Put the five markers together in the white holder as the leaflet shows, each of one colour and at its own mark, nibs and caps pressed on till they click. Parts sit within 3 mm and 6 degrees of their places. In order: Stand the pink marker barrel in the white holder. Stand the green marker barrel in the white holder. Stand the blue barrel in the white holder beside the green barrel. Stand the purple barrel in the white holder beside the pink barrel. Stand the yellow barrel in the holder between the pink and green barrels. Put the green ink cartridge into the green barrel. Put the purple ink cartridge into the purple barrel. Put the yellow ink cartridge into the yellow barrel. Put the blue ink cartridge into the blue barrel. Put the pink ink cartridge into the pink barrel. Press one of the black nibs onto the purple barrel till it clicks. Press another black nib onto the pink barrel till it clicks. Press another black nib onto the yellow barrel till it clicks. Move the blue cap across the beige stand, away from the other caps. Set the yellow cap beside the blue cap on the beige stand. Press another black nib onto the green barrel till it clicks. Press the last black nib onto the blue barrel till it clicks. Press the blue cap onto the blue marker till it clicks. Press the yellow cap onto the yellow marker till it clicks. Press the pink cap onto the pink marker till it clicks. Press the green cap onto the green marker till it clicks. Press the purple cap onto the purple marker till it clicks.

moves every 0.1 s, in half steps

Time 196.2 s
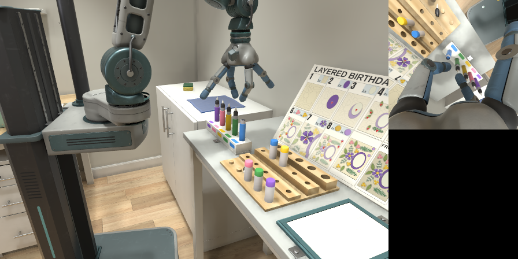C523 R535552448502600501457500590020t500480658i624500638m500520657r376500638e473462423

R502514408503480496500
R500536409503482496500
R500548413501482497500
R502556417501484497500
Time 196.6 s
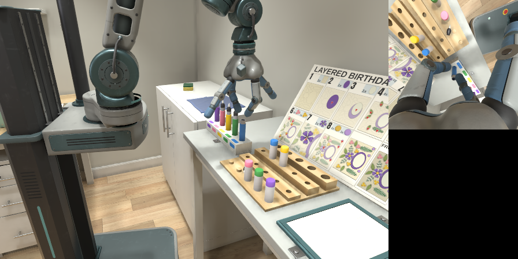C523 R536560430504600503445499584021t500480658i624500638m500520658r376500638e470462416

R502562421501484497500
R501568427501486497500
R501568436502486495500
R501562452500490496500
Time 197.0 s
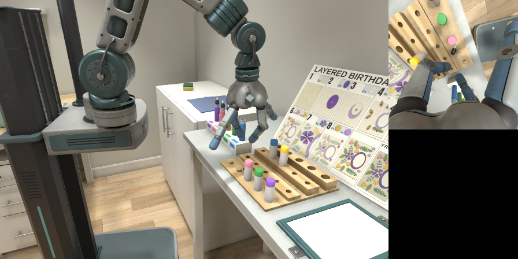C523 R536574415505600505436499577021t500480658i624500638m500520658r376500638e475465410

R499548466501494497500
R500532484
R501520493
R499510498
